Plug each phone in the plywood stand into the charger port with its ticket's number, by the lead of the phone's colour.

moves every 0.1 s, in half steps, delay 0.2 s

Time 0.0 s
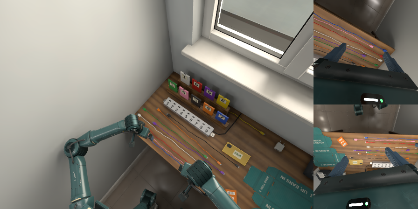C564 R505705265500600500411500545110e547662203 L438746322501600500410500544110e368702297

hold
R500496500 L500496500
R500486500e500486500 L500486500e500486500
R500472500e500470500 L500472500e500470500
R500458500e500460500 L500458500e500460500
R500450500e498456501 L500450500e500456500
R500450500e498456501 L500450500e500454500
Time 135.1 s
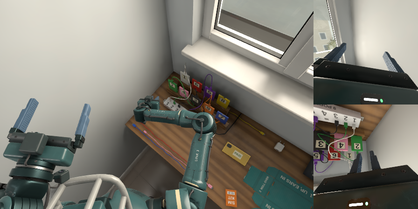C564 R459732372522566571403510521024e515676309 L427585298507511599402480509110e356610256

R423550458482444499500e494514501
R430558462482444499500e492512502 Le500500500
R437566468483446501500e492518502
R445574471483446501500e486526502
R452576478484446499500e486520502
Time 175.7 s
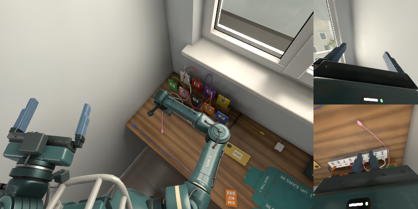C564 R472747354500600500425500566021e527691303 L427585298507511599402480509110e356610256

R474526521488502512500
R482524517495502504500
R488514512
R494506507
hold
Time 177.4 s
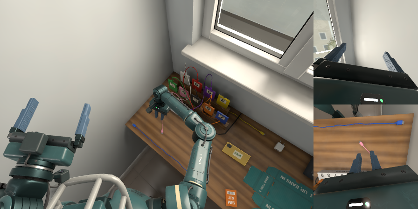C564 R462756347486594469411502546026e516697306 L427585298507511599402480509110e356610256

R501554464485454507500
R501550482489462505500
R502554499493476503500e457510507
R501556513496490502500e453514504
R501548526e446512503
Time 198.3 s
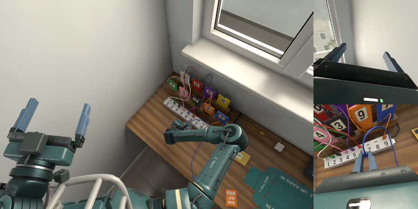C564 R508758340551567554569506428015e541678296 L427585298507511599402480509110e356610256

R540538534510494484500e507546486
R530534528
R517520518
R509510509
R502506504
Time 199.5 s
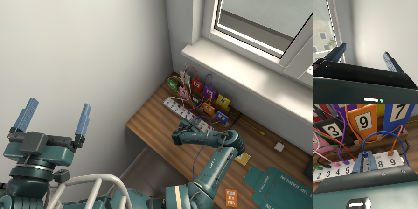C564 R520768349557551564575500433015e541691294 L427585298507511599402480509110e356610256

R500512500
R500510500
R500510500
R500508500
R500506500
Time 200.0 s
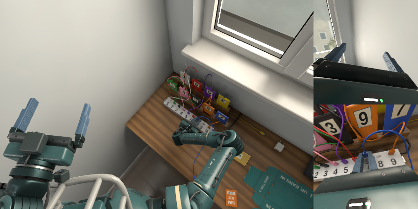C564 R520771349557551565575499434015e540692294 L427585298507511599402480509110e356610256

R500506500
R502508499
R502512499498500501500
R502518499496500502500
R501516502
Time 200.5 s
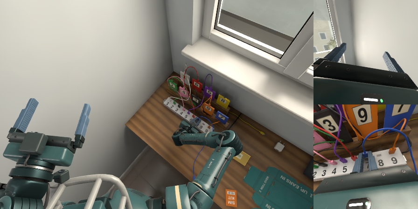C564 R520772349557550565575500434015e539693295 L427585298507511599402480509110e356610256

hold
hold
hold
R501522502
R501530502495500504500
R501536502492500506500
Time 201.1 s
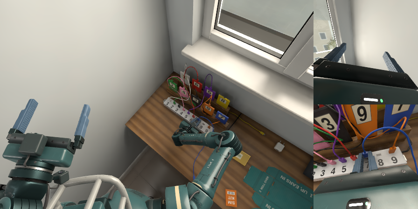C564 R520773349558550565575499434015e539694295 L427585297507510599402480509110e356610256

R503536501493498508500
R503540501491498509500
R503538501
R503530501492498506500
R501518502495498503500
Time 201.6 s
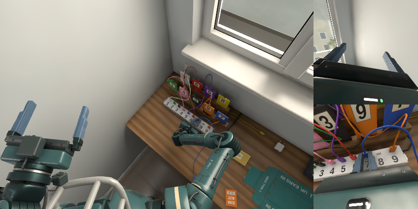C564 R520774349558550564574500433015e538695295 L427585296507510599402480509110e356610256

R500508500496498502500
R500502500498498501500
R500498500500498500500
R501496502
hold
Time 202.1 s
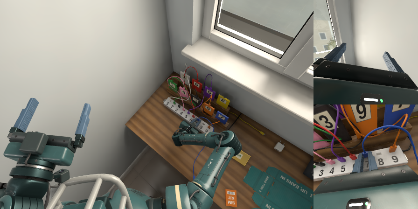C564 R520774349558550565575499434015e539695295 L427585298507511599402480509110e356610256

hold
R500496500502500499510
R500496500502500499509
hold
hold
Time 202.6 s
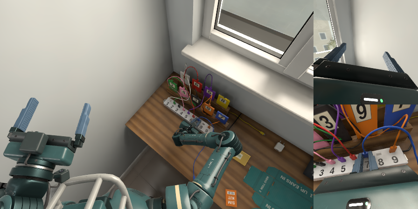C564 R520774349557550565575500434021e539694294 L427585298507511599402480509110e356610256

R496498495
R491492489
R481480478
R472464464499504503500
R470456459499510512500
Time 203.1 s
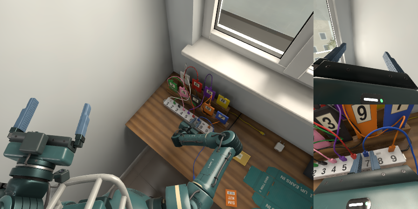C564 R518772348557550565575500434024e539694294 L427585298507511599402480509110e356610256

R473458462500520524500e515480493
R478460462500530533500e516482491
R481460463498538538500e520484486
R483460459496542539497e521486484
R485458458498546538500e520480486
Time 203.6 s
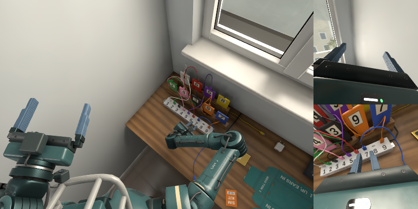C564 R511761337557562555561513422024e543690293 L427585298507511599402480509110e356610256

R487458458498548534500e516484488
R488458455497548532500
R493462451495550531500
R495468445494552529500
R497476440494554525500
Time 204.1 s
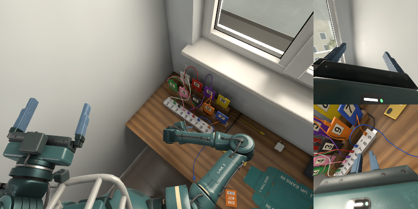C564 R507750325550581529516525404021e548686289 L427585298507511599402480509110e356610256

R498484435492554521500
R499494432491554519500
R499504432490556516500
R499512432489556514500
R500520434488556512500
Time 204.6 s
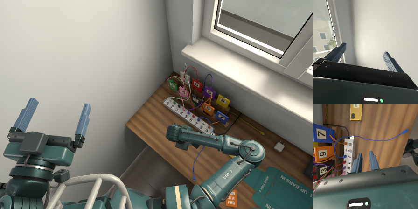C564 R507745308539592501462517409021e554684282 L427585298507511599402480509110e356610256

R500526438486556509500
R499532441483556506500e517502475
R499536445482556504500e514498478
R501542449481556502500
R499546454479556498500
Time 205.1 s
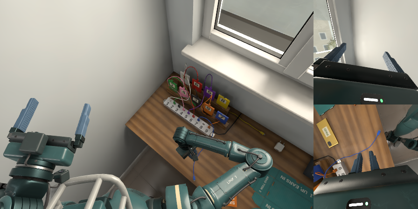C564 R507751291524593472420502440021e559686274 L427585298507511599402480509110e356610256

R499548461478556495500
R498550468480550494500
R499552474482540495500
R498550481487528495500
R499548487492514497500
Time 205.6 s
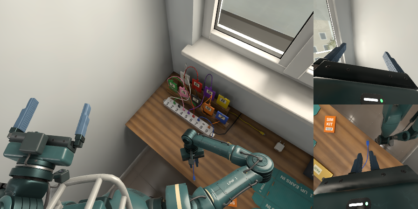C564 R506764280507585447401499486021e561688271 L427585298507511599402480509110e356610256

R498538492
R500522496
R500510500
hold
hold
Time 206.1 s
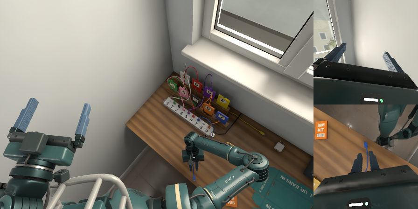C564 R506774277503582442400500495021e559693272 L427585298507511599402480509110e356610256

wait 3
R500506491500502500509
R500516480
R501530464500502500500
R501542455500504500500
R500540458
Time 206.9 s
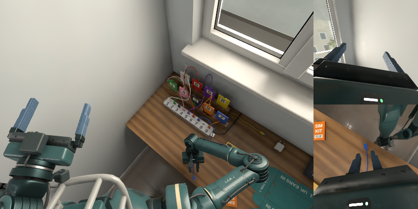C564 R506777274503582443400500496030e559693271 L427585298507511599402480509110e356610256

R499532470
R501522482
R500512491
hold
R500506496501500502470
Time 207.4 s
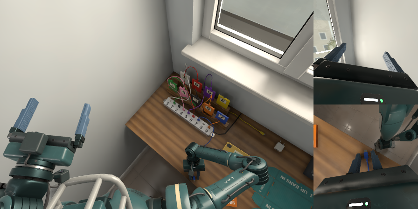C564 R506785266502582442400500497030e559696269 L427585298507511599402480509110e356610256

hold
hold
hold
hold
hold
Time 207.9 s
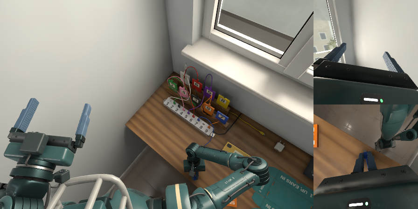C564 R507785266502582443400501497012e560696269 L428585298507511599402480509110e356610256

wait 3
R497494499
R497480499
R499452503
R498428505502502499500
R499406512509504496500
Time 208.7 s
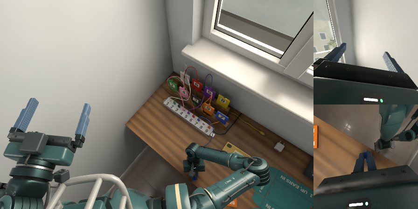C564 R506783265501582443400500497011e560695268 L427585298507511599402480509110e356610256

R500392520515506493500
R502394532520508491500
R507406548525510488500
R520428568530512488500
R533446586536514488500
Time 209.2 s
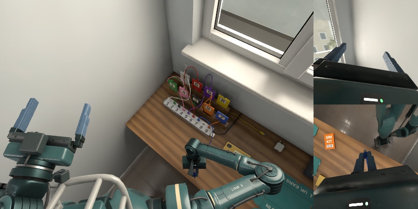C564 R506758270503588452400504502011e565684261 L427585298507511599402480509110e356610256

R546460600542516485500
R555470605546518481500
R555478600549518482500
R554480594551518481500
R554484588551520481500
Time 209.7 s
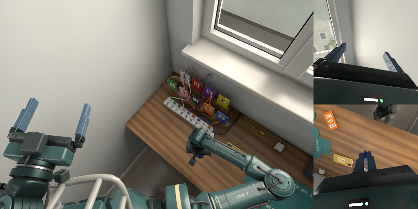C564 R514745291509598480402512516011e568678256 L427585298507511599402480509110e356610256

R552486584551520481500
R549490579551518481500
R547490573551518481500
R546492567552518483500
R545494565552518483500
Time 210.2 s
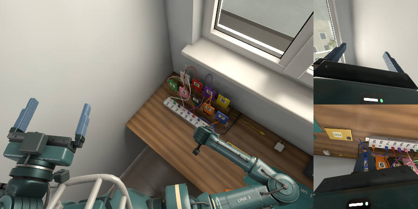C564 R530740317529592527411516543011e568677252 L427585298507511599402480509110e356610256

R544498561549520482500
R543500560547518483500
R541504556540514486500
R540508552528510489500e494510525
R535514543515506493500
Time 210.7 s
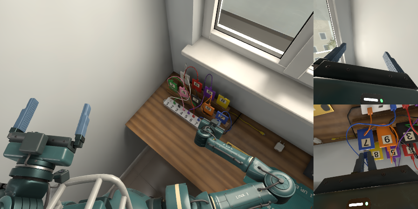C564 R542738334550565557422505563011e568680255 L427585298507511599402480509110e356610256

R527516534
R515516519
R509508509
hold
hold
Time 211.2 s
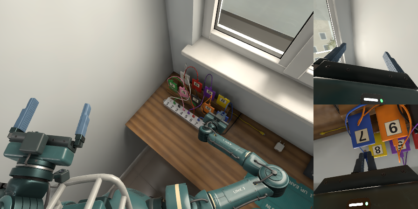C564 R551741345556554563425500567011e566682259 L427585298507511599402480509110e356610256

hold
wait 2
R499504498
R497508499
R498510501499500498500
R500510500
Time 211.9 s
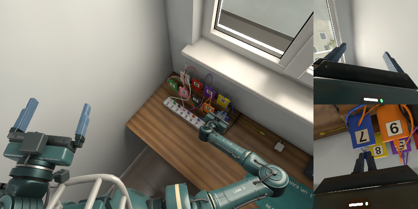C564 R551742345556554562425500567011e566682259 L427585298507511599402480509110e356610256

R500508500
R500506500
R500506500498500501500
R500508500
R500514500497500503500
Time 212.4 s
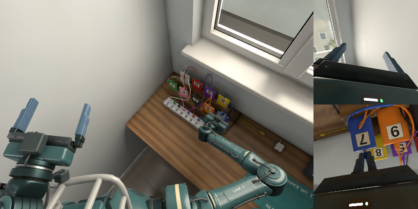C564 R551744345557554562425501567011e566683260 L427585298507511599402480509110e356610256

R500518500
R499518498
hold
hold
R500522500
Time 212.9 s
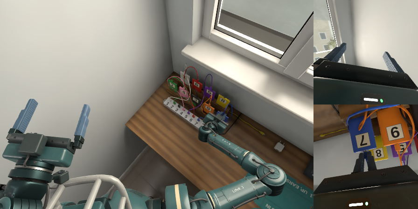C564 R551745345557554562426501567011e566683261 L427585297507510599402480509110e356610256

R500528500494500505500
R499532498492500506500
R502532499492498506500
R499534498492498506500
hold
R498526496494500505500
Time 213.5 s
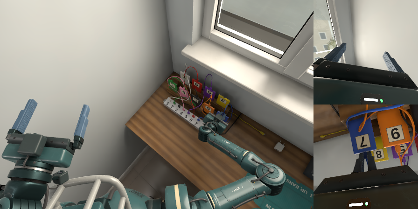C564 R551746346556555562426501567011e565684261 L427585297507510599402480509110e356610256

R498516496495500503500
R502508499496498502500
R502502499498498501500
R499500498
R500498500
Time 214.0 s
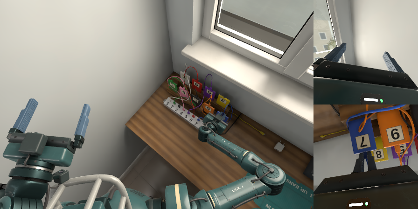C564 R551746345556554562425501567011e565684261 L427585298507511599402480509110e356610256

hold
hold
hold
hold
R500500500502500499510
hold
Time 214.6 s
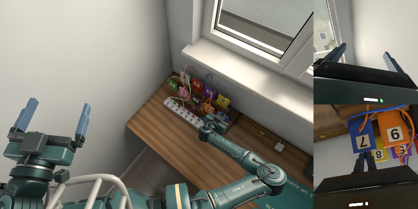C564 R551746345556555562425501566011e566683261 L427585298507511599402480509110e356610256

hold
hold
R499500498
R494496492
R488488484
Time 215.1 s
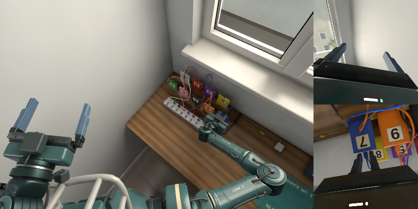C564 R551746345556555562425501566021e566684261 L427585298507511599402480509110e356610256

R475476470499494503500
R466466454496488506515
R464458442493476508500
R470458439486466509500
R481464445484464508500
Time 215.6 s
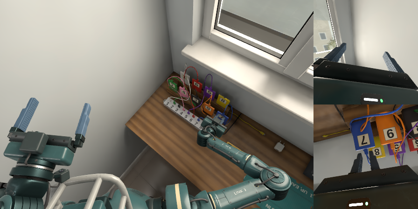C564 R546741339552557564422500563025e567680256 L427585298507511599402480509110e356610256

R492470459484468508500
R502476475485474507500e500474429
R504482485492482506500e498482448
R504490494495490504500e498490472
R503496497496496502500
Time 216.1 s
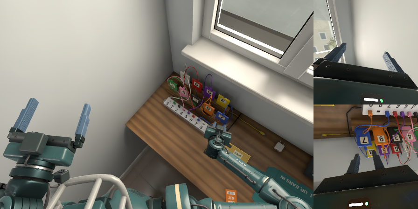C564 R542732326528569567408501538036e570669234 L427585298507511599402480509110e356610256

hold
hold
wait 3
R502502499
hold
hold
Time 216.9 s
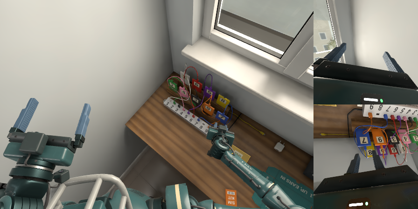C564 R542730325524571567406500534036e570668230 L427585298507511599402480509110e356610256

hold
B499499496
B498495484
B496489468
B494483453
B492479442
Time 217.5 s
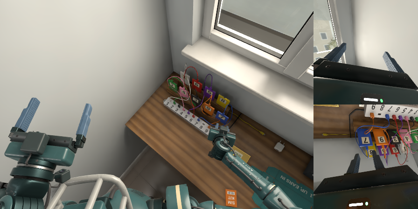C564 R545730323525571566407500536036e571668227 L429585298509511599403480511110e358610257

R502502499500498500500 B491477435
B490477432
B490478434
B492480440
B494483450
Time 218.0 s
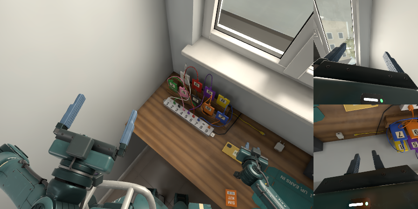C564 R577731293538571559416500554036e582667194 L459585294530511595407480532110e380610270

B495488465
B497493481
hold
hold
hold
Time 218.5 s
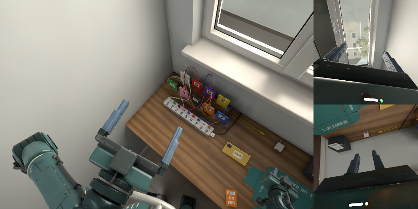C564 R597731267547571552426500567036e584667168 L481585287545511589414480546110e398610276

hold
R502500499
hold
hold
hold
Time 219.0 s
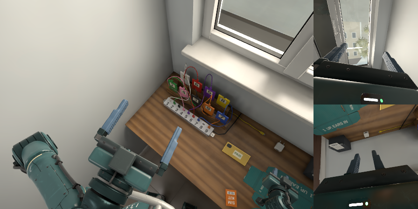C564 R596731267548571552426500567036e585667169 L480585287545511589414480546110e398610276

hold
R500504504498496501500
R501510513495492504500
R504520522490486507500
R505530535487478510500
R509542553485468511500
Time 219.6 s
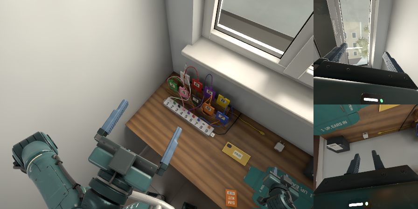C564 R597732269544573552423500564036e585668170 L480585287545511589414480546110e398610276

R511552567483462510500
R513564585484456508500
R514574597486454504500
R515578605494456501500
R515578605504460498500
